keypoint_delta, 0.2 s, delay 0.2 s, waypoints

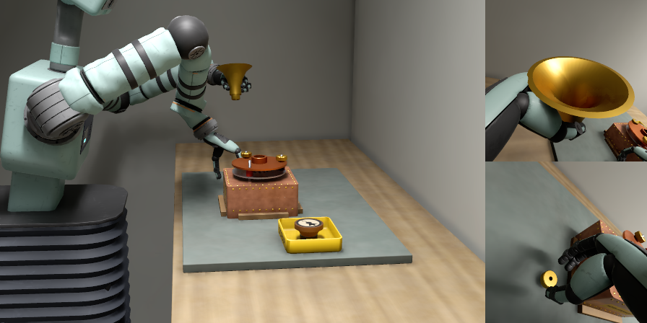R -40 464 1679, 0 100 0, 97 0 -26, 35, tips 13 15 105, 20 63 106, 5 63 106. L -23 285 1971, 9 31 -95, -100 0 -9, 27, tips 14 -19 104, 20 -58 105, 5 -60 105. Base. Camera 1363, 0 25 97, 100 1 0

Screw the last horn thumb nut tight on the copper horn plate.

R500504499505500501496500501t500500500i500499500m500500500 L500499499514501501486501498t501487497i499506499m500506498 B500500500
